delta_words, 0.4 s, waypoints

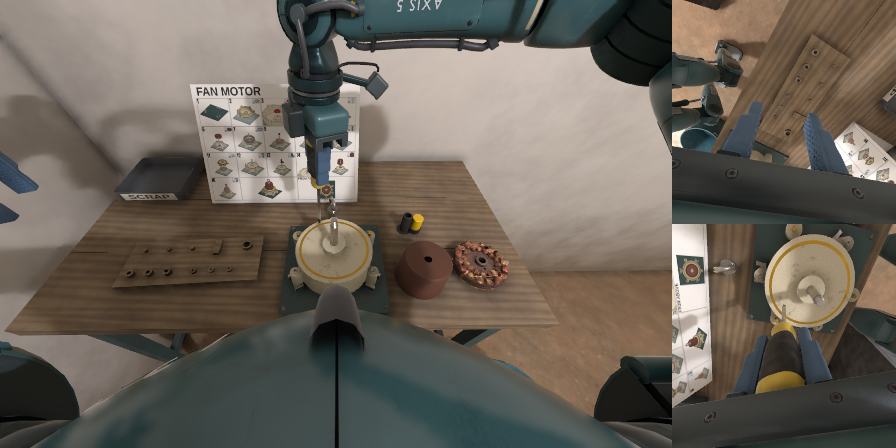R -31 254 331, -4 100 -3, 43 -1 -90, 29. L -388 195 205, 0 100 0, -34 0 94, 44. Base. Head 0 50. Camera 491, 0 77 64, 100 0 0

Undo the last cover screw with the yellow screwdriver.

R left 9 near 16 tipnear 1 cw 36 close 28 L right 0 B500500500
